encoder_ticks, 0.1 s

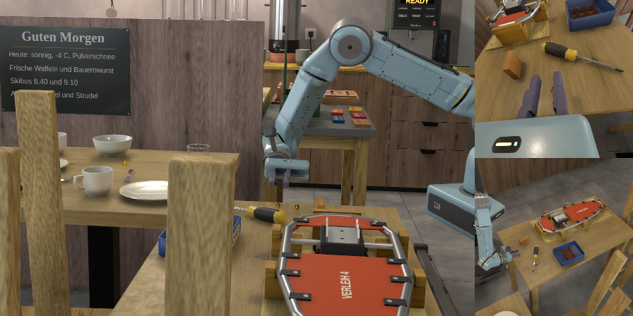R joints 17 58 -15 98 51 109 -14, 600 -67 49, 35 90 -24, 93 -36 3, 21. Torso joints 485. Base. Camera 1077 1417 445, -25 -95 -21, -97 25 2
2243,2712,1883,3169,2628,3290,1894,21,485,0,0,2048

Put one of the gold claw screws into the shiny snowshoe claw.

2242,2689,1881,3174,2620,3293,1909,21,485,0,0,2048
